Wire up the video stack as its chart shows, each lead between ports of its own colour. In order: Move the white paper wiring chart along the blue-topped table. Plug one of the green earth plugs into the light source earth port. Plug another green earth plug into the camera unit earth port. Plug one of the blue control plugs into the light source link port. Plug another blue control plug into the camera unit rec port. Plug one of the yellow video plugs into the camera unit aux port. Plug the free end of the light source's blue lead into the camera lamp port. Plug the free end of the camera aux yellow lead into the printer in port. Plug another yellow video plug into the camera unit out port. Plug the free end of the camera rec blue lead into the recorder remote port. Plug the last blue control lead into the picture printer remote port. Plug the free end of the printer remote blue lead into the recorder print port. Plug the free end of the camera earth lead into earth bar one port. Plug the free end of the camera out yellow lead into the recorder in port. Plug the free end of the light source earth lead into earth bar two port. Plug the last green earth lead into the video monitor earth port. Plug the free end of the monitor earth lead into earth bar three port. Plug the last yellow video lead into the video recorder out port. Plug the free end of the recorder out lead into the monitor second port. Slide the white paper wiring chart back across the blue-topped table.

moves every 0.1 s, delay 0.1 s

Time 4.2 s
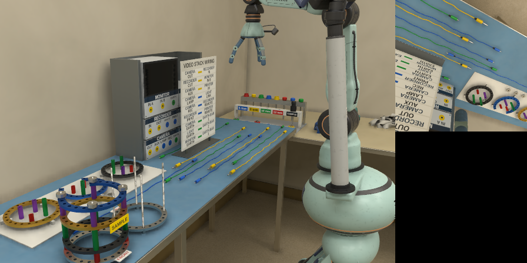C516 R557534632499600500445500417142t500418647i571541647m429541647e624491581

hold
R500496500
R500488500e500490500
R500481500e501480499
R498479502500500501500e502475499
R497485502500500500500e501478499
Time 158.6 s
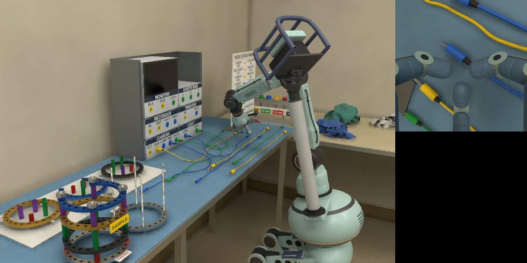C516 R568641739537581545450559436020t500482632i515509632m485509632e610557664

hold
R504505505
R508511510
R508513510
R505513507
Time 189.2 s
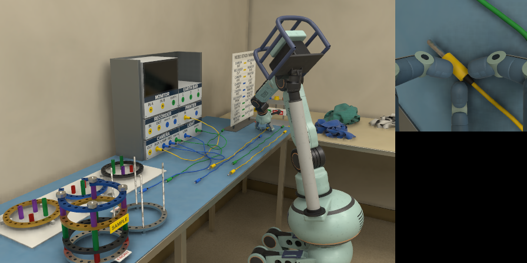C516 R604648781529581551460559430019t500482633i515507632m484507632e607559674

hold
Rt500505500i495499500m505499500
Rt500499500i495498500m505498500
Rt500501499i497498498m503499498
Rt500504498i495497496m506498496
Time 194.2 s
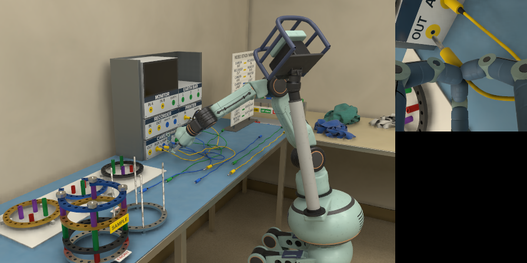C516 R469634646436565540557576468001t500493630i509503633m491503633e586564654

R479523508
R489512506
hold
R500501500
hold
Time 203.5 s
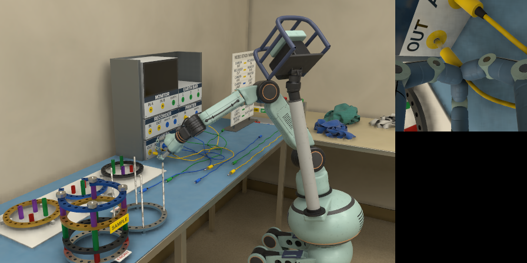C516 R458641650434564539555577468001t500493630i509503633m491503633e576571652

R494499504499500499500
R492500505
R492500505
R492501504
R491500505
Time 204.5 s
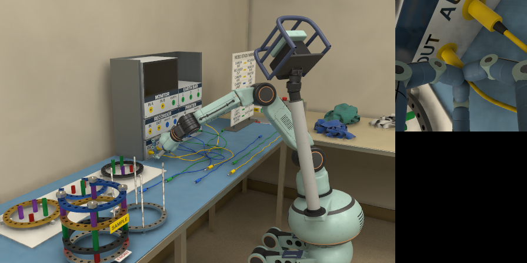C516 R452641653435565538556576467001t500495629i509505633m491505633e572573652

Rt500505497i484490488
R495501503
R499501501
R502501500
R503501499
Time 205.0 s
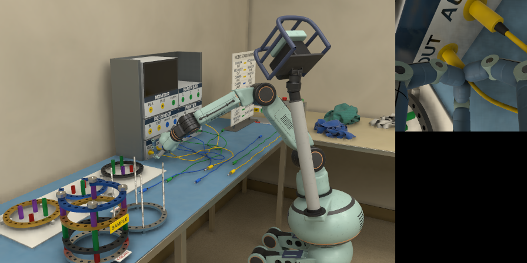C516 R452641653434565538556576468001t500495629i509506633m491506633e572573652

R503501499
hold
Rt500508495i483492486m516492486
hold
Rt500508495m516492487
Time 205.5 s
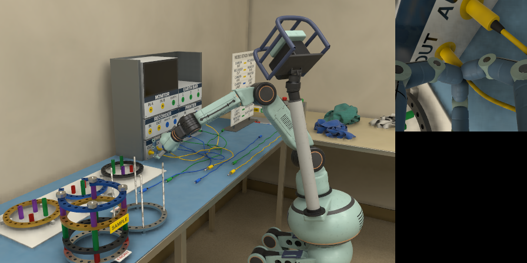C516 R453641653434565538556576468001t500494630i509503634m492503634e573573652

R501499499t500503497i489495490m511495490
R503496498t500495500i499501496m501501496
R508487495t500489502i506505499m494505499
R514476491i507506499m493506499
R522468485498502501500m493505501
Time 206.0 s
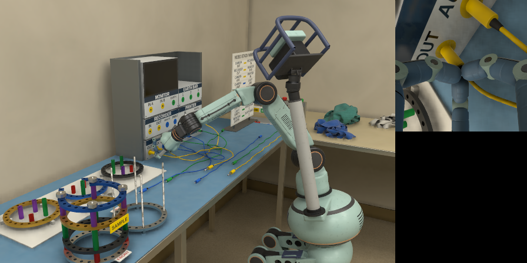C516 R454639652434565539556576468006t500489631i510505632m491505632e575571652

R527464478494505502500m497502501
R521474472484511505500
R510488470474517508500
R501497470470521508500
R498500472469523507500
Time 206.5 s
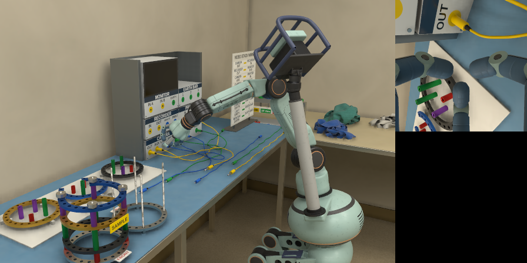C516 R465625639435568533543569442020t500483633i516509632m485509633e584565652

R497502471468523506500
R497503472469523505500
R497503473469524504500
R496503473469524504500
R496503473470525502500
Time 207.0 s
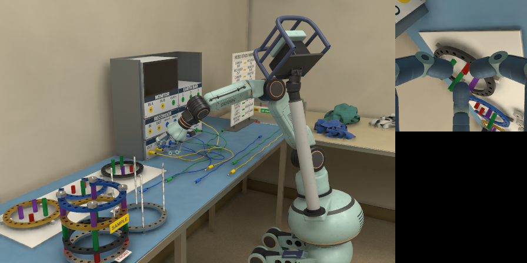C516 R464626623438577518501523403020t500482633i516509632m485509633e581568648

R497503472470525501500
R497503473471525500500
R497503473471526499500
R496503473471526497500
R496503472471526496500
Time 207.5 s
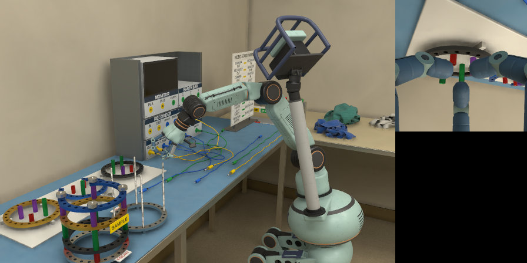C516 R462628607442581502454469416020t500482633i516509632m485509633e576571644

R497503473472525496500
R497503472471526495500
R497503472472527493500
R496504473473526492500
R496505473473526491500
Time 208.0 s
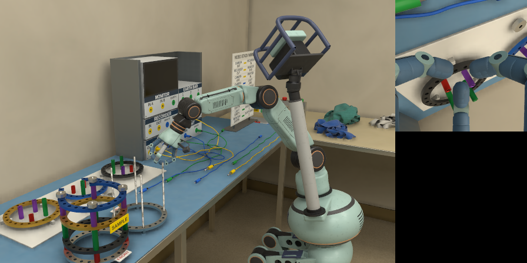C516 R461629591447583484421445474020t500482633i516509632m485509633e571575640

R496507473474525490500
R495512473475524489500
R494517475477522489500
R494521482485515493500
R495523489492508497500
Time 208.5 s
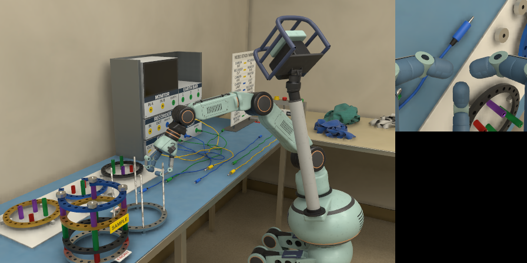C516 R458635576453582468414465537020t500482633i516509632m485509633e565581635

R497515495497503499500
hold
R500500500
hold
R499501499
R493506496500501500500
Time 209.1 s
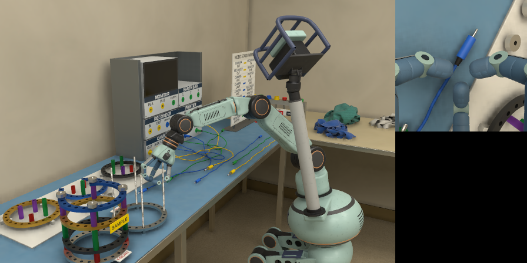C516 R457641573452581466416470546020t500482633i516509632m485509633e563584634

R487511492500502500500
R486514492500502500500
R490514494500502500500
R495513497
R498510499
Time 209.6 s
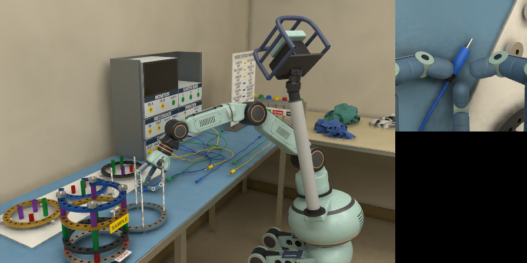C516 R451647569452581467418471549020t500482633i516509632m485509633e558591630

R499508500
R499508500t500499501
Rm499499500
Rt500498501
Rt500504501i496498500m503496500
hold
Ri496498500m504497500
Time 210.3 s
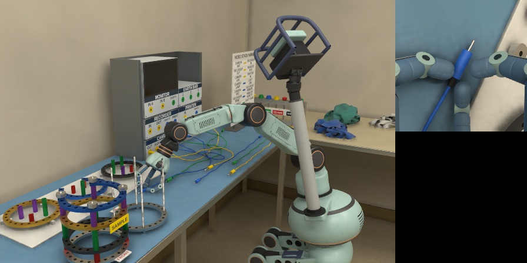C516 R451648569452581467418471549018t500484632i515509632m486510633e558591630

Rt500505500i496498500m504497500
Rt500505500i496498500m504497500
Rt500500499i496498500m500499500
Rt500502498i498499498m502497497
Rt500504497i496498497m505496496
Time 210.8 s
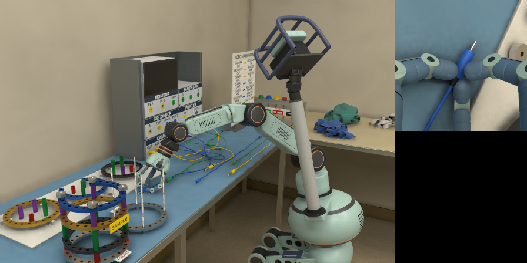C516 R452648569452581467418471549010t500487633i511506633m490507634e558591630

hold
R498506501
R498505501i498499500m504495496
R498504501
R498503501t500505497m505495495
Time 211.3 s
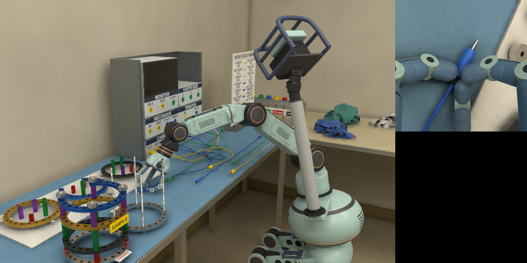C516 R452648569452581467418471549007t500487632i508505630m491507633e558591630

R498502500
R498501500t500506496i497499499m506494494
R499496500
R499490500
R500482500t500504498i501500502m504494496
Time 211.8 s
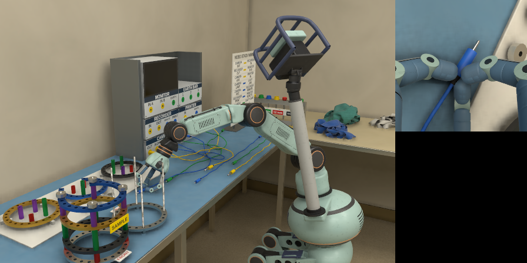C516 R451647569452581467418471549006t500488632i507504630m491507632e558591630

R500478500t500503499i498499500m504497497
R500484500
Rt500504498i498499499m505497497
hold
hold
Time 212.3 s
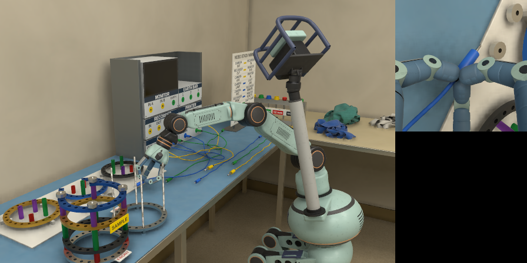C516 R451640569452581467418471549003t500490632i506503629m491506632e559591629

hold
hold
hold
hold
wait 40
R501484501498501501500
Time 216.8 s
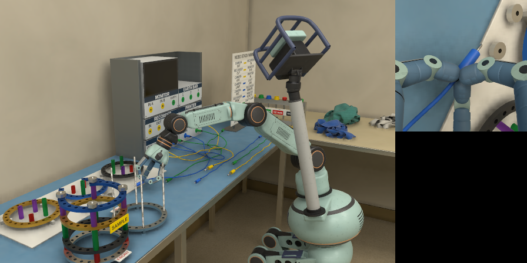C516 R451640569452581467418471549002t500490632i506503629m492506632e559591629

R501468503496502503500t500506497i496498498m508494494
R502456504494503505500t500507496i494497497m509493493
R502451504493503505500m510493493
R503448507493504505500t500507495i494496496m510493492
R505451514494506504500t500508495
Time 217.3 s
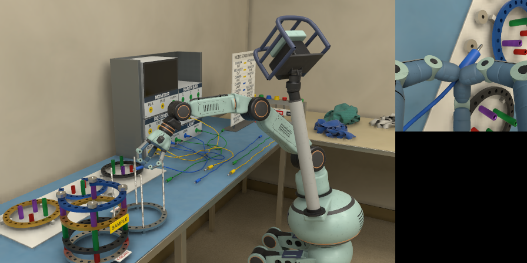C516 R452622571445575463422470554002t500490632i505503630m492506633e563585632

R511467532497510501500
R516483550500514498500
R519495558501517496500
R519500561502518495500t500509494i492496495m512492491
R519502560502518496500t500510493i491495493m513491489
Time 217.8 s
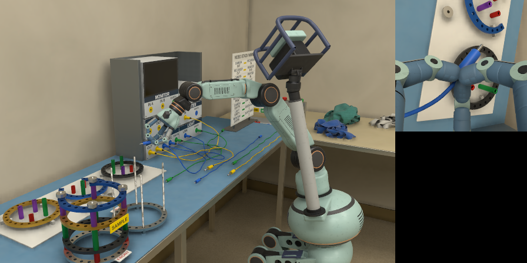C516 R458607591438573472436473572001t500490633i505503630m492506633e576571644

R519503562502519498500t500511492i490494492m515490487
R519503559502519499500
R519503560501520499500
R519502561501520500500
R519502560502519501500
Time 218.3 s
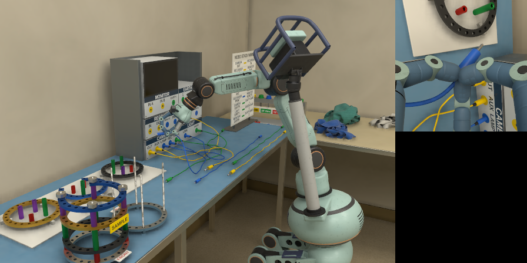C516 R468608625434575496464473589001t500490633i505503630m492506633e591562656

R519502561502520502500
R518503560502520502500
R518503561502520503500
R515504558502519503500
R506509554502517503500
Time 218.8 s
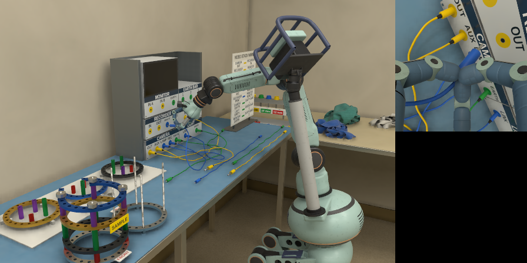C516 R479609659434572522499471596001t500490633i505503630m492506633e605558663

R496514547501513503500
R488515533501508502500
R485514520
R489509509t500510493i491495494m513491489
Rt500508494i493496495m511492491
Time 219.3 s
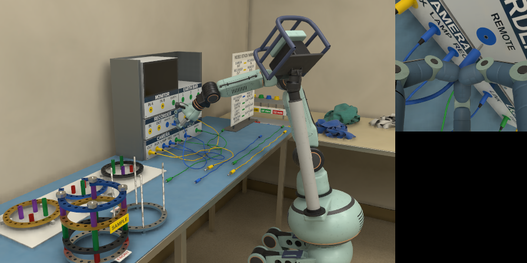C516 R476615681437569535519470593001t500490633i505503630m492506633e602559663

hold
hold
R500500500500501500500
hold
R498498500
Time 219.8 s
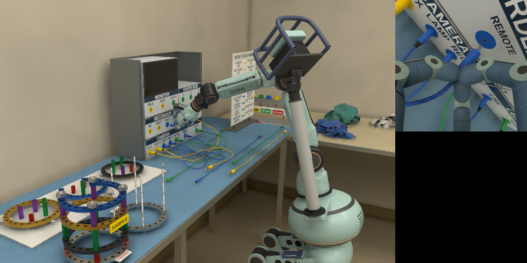C516 R475616682437569536520470593001t500490633i505503630m492506633e601559663

R497497500500499499500
R497499500
R497500502
R497503504
R498505505
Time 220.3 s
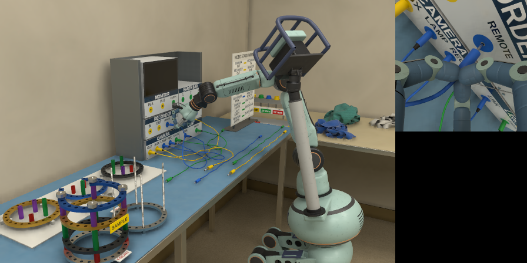C516 R474615682437569536519469593001t500490633i505503630m492506633e599559663

R498503503
R497499501
hold
Rt500509494m512492490
Rt500510493i491495493m513491489
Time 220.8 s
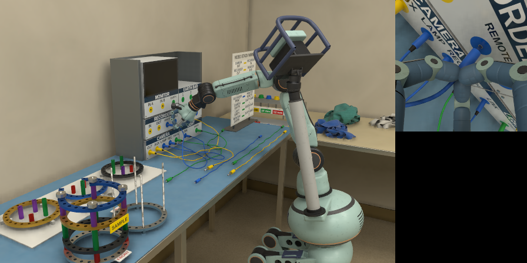C516 R473616684437569536519470593001t500490633i505503630m492506633e598560663

Rt500509494i492496495m512492490
Ri493496495m511492491
hold
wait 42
R497500502500499501500
R495501505501497502500
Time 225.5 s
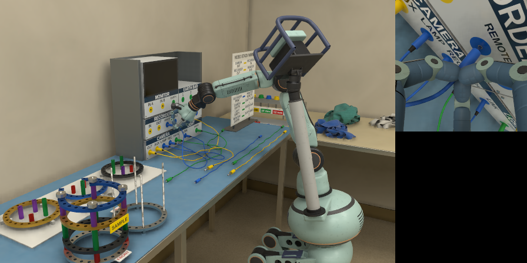C516 R473616684437569536519469593001t500491633i505503630m492506634e598560663

R493501506i492496495m512492490
R491501506t500510493i491495494m513491489
R489501506t500511492i490494492m515490487
R490501506t500512492
R490502507
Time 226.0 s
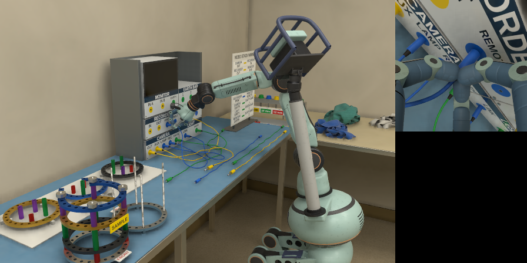C516 R471616685435568534517469594001t500490633i504502630m491505633e597560663

R491502506i490495492m516491487
R494502504
R498502502
R500502500
R502502500
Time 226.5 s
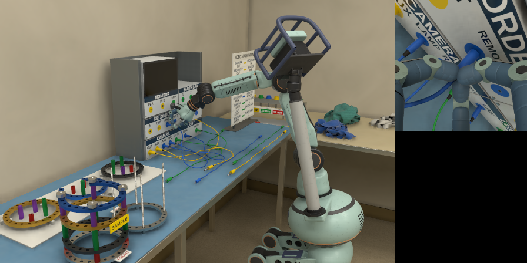C516 R471616685435568534517469594001t500489633i504502630m491505633e597560663

R502502500
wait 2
R501500500t500510492i491495493m514491488
R503498500t500503495i499499497m505495493
R508490498t500495498i507504501m496501497
R517483498499501500500t500492500i510506502m492503499
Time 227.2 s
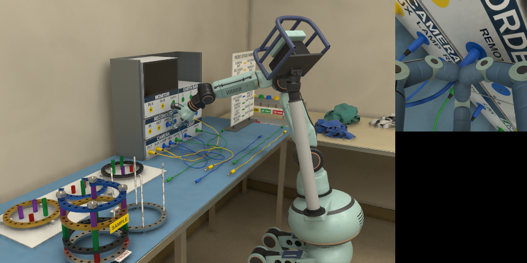C516 R471616685435568535517469593001t500490633i505503630m492506634e598560663

R532486506498506499500t500493500m492504500
R545497516496512497500t500496501m495503501
R552506523495515496500
R556509526494517496500
R556510526495518496500
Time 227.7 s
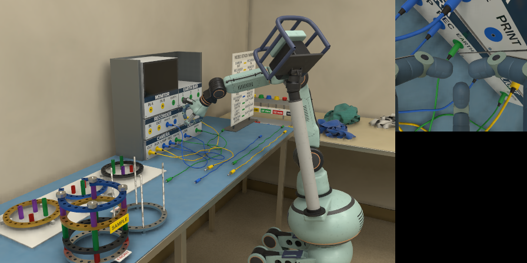C516 R491613691443572540530473591019t500482633i515508632m485509632e613556664

R555511525496519496500
R556511526496520496500
R556511526496521497500
R556511527497522497500
R556511527497523497500
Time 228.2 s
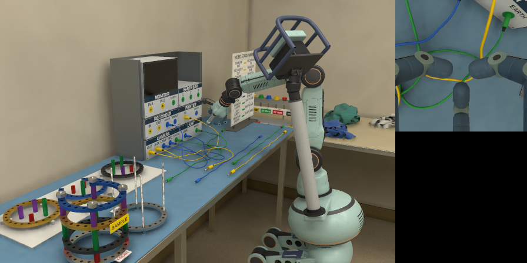C516 R522619705463578550559479578020t500482633i515508632m485509632e630554660

R556511526498524497500
R555511526498525496500
R555511527499527496500
R555511527500528496500
R556512527500529496500
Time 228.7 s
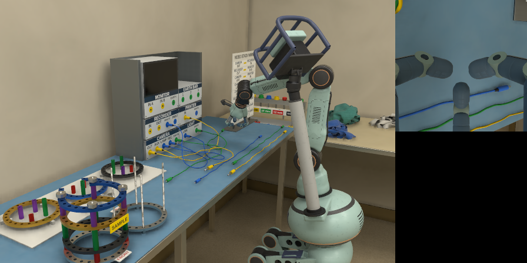C516 R553625720491582557587478545020t500482633i515509632m485509632e637554652

R553513527500529495500
R547519525500527495500
R541525523501523496500
R527526516501514497500
R513523510500506498500
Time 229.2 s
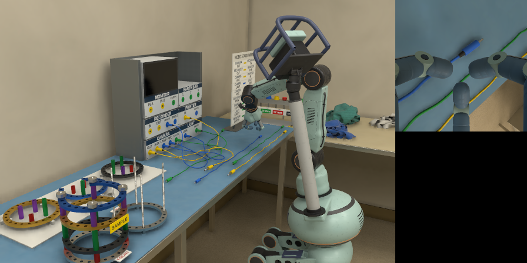C516 R581634734524581553596472499020t500482633i515509632m485509632e628554648

R504514505500502499500
R501505502
hold
hold
R503505506
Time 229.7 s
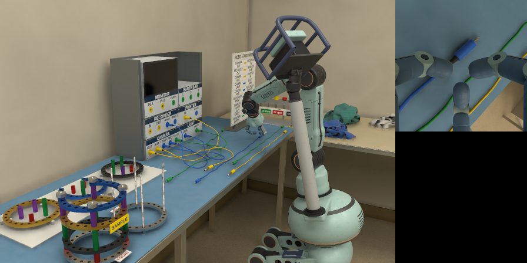C516 R585641737529581551595470493020t500482633i515509632m485509632e624554650

R505511512500501500500
R505513512
R504513509500501500500
R503512504
R500510501
